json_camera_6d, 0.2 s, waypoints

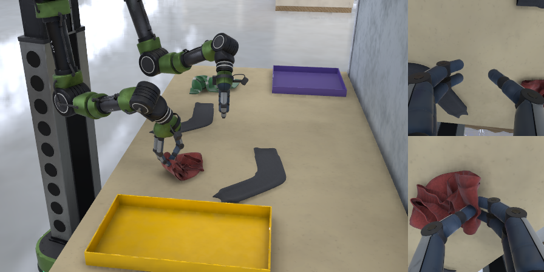R -112 75 1491, 0 90 43, -83 24 -50, 0, tips 0 -8 143, 12 8 147, -12 6 148. L 72 -91 1715, 0 91 42, -5 42 -90, 37, tips 0 27 145, 12 -27 147, -12 -26 146. Base. Camera 1571, 0 -90 -43
{"right": {"position": [-0.112, 0.075, 1.491], "rotation": [0.559, 0.355, -0.749, -0.829, 0.241, -0.505], "gripper": 0.000, "thumb": [0.000, -0.008, 0.143], "index": [0.012, 0.008, 0.147], "middle": [-0.012, 0.006, 0.148]}, "left": {"position": [0.072, -0.091, 1.715], "rotation": [0.999, 0.020, -0.050, -0.054, 0.423, -0.904], "gripper": 0.037, "thumb": [0.000, 0.027, 0.145], "index": [0.012, -0.027, 0.147], "middle": [-0.012, -0.026, 0.146]}, "base": [0.000, 0.000, 0.000]}

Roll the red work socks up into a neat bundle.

{"right": {"position": [-0.082, 0.028, 1.522], "rotation": [0.838, 0.219, -0.501, -0.545, 0.282, -0.789], "gripper": 0.000, "thumb": [0.000, 0.011, 0.133], "index": [0.012, -0.011, 0.138], "middle": [-0.012, -0.015, 0.137]}, "left": {"position": [0.073, -0.090, 1.715], "rotation": [0.999, 0.021, -0.050, -0.054, 0.423, -0.904], "gripper": 0.036, "thumb": [0.000, 0.027, 0.145], "index": [0.012, -0.027, 0.147], "middle": [-0.012, -0.027, 0.146]}, "base": [0.000, 0.001, 0.000]}
